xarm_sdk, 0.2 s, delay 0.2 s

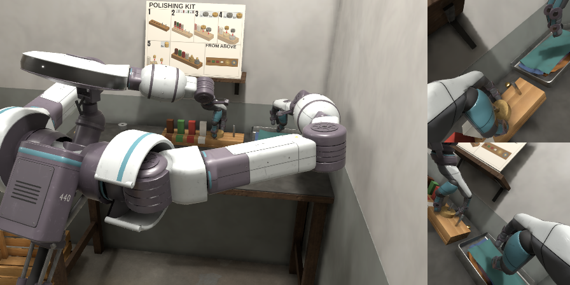R 972 -331 924, 32 20 -92, 72 58 38, 25, tips 21 35 153, 30 80 155, 5 81 154. L 929 -74 864, 0 0 -100, -100 0 0, 49, tips 22 -21 153, 30 -90 155, 6 -90 154. Base. Camera -619 -655 1582, 84 33 -43, 37 -93 3
right.set_servo_cartesian([971.5, -331.0, 923.7, 157.7, 2.5, 128.1])
right.set_gripper_position(178)
right.move_thumb(21.3, 35.4, 153.2)
right.move_index(29.7, 80.4, 154.7)
right.move_middle(5.4, 81.0, 154.1)
left.set_servo_cartesian([929.4, -74.0, 864.2, -179.8, 0.1, -89.8])
left.set_gripper_position(351)
left.move_thumb(22.2, -20.7, 153.1)
left.move_index(30.2, -90.4, 154.5)
left.move_middle(5.8, -89.9, 154.0)
base.move(0.0, 0.0, 0.0)

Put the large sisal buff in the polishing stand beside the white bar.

right.set_servo_cartesian([972.0, -331.2, 923.1, 157.7, 2.4, 128.1])
right.move_thumb(21.3, 35.5, 153.2)
right.move_middle(6.1, 81.7, 154.0)
left.set_servo_cartesian([929.4, -73.9, 864.4, -179.9, 0.2, -89.8])
left.set_gripper_position(366)
left.move_thumb(22.2, -19.6, 153.2)
left.move_index(30.2, -91.7, 154.6)
left.move_middle(5.8, -91.1, 154.1)
